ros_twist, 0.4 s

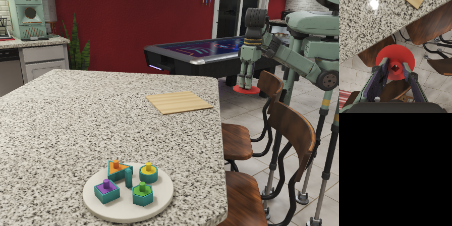R 668 -378 186, 0 0 -100, -94 35 0, 34. Base. Camera 1833 -391 514, -89 -23 -38, -26 96 2

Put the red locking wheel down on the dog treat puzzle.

twist: {linear: {x: 0.000, y: 0.000, z: 0.000}, angular: {x: 0.00, y: 0.00, z: 0.00}}
gripper: {position: 0.026}
cmd_vel: {linear: {x: 0.249, y: 0.134}, angular: {z: -0.223}}
